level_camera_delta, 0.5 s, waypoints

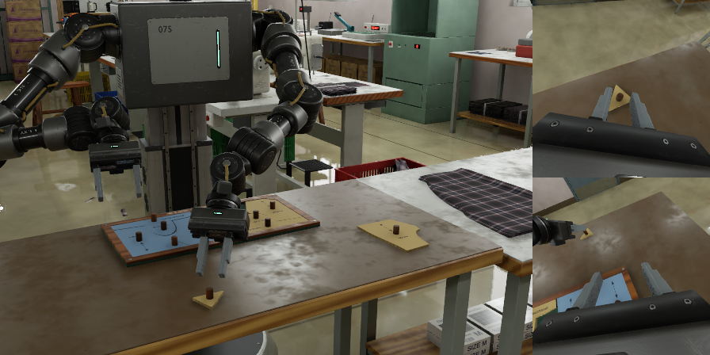R -321 422 1233, 21 65 -73, -96 0 -28, 70. L -108 506 1030, -12 65 -75, -99 0 17, 32. Camera 563, 0 30 95, 100 1 0

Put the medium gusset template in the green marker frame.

R500500500 L497534485500500500500
